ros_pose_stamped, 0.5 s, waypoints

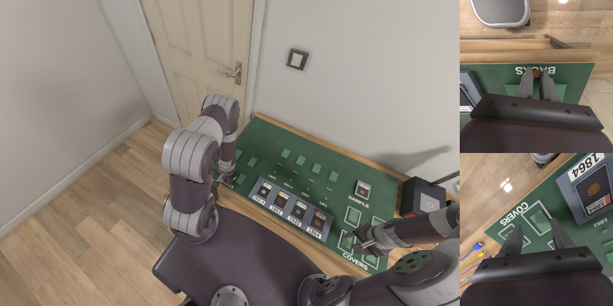R 335 -327 880, 0 0 -100, 46 89 0, 57. L 319 246 824, 0 0 -100, 22 98 0, 18. Base. Head 31 56. Camera 2 36 1647, 47 29 -83, 52 -85 0
right_pose: {position: {x: 0.3354, y: -0.3272, z: 0.8801}, orientation: {x: 0.237, y: 0.972, z: 0.002, w: 0.002}}
right_gripper: {position: 0.0569}
left_pose: {position: {x: 0.3185, y: 0.2455, z: 0.8240}, orientation: {x: 0.110, y: 0.994, z: 0.000, w: 0.000}}
left_gripper: {position: 0.0181}
base: {forward: 0.0000, left: 0.0000, turn_left: 0.000}
head: {pan: 0.550, tilt: 0.979}

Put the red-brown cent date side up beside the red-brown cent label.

right_pose: {position: {x: 0.3357, y: -0.3271, z: 0.8803}, orientation: {x: 0.237, y: 0.972, z: 0.002, w: 0.002}}
left_pose: {position: {x: 0.3231, y: 0.2224, z: 0.8498}, orientation: {x: 0.205, y: 0.979, z: 0.001, w: 0.002}}
left_gripper: {position: 0.0158}
base: {forward: 0.0000, left: 0.0001, turn_left: 0.000}
